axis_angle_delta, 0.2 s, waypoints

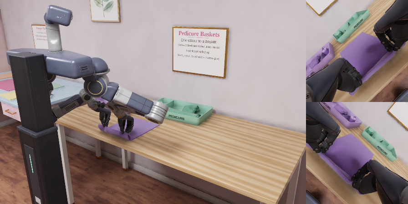R 361 -86 58, -6 4 -100, 98 17 -5, 0, tips 15 37 125, 25 50 126, 5 52 126, -13 47 122, -28 49 109. L 361 70 60, -6 -3 -100, -98 18 5, 0, tips 15 -36 125, 22 -50 125, 3 -49 126, -13 -47 122, -27 -49 109. Base. Camera -721 -1155 751, 75 58 -32, 61 -79 -2

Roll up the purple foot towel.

right position: 0.6 -0.1 0.3; rotation: 0.04 1.00 -0.03 2.7; thumb: 0.3 2.6 -1.0; index: -0.5 -1.4 -0.6; middle: 0.0 -0.8 -0.4; ring: 0.0 0.0 0.0; little: 0.0 0.0 0.0
left position: 0.7 0.1 0.1; rotation: 0.00 1.00 0.02 3.0; gripper: 0.0; thumb: 0.2 -2.5 -1.0; index: -0.2 1.4 -0.6; middle: 0.1 0.7 -0.3; ring: 0.0 -0.1 0.0; little: 0.0 0.0 0.0
base: 0.0 0.0 0.0
